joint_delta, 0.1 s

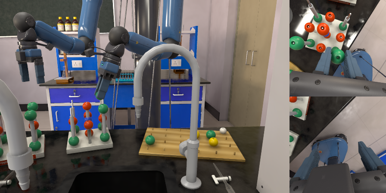R joints 5 11 103 0 -113 1, 487 -250 1002, 0 0 -100, -10 -99 0, 94. L joints -19 -4 110 8 -85 158, 449 54 959, 28 -25 -93, -66 -75 0, 31. Torso joints 820. Base. Camera 1067 521 1135, -88 -40 -24, -41 91 -1

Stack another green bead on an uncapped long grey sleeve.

L499496476498529497495 B500500500
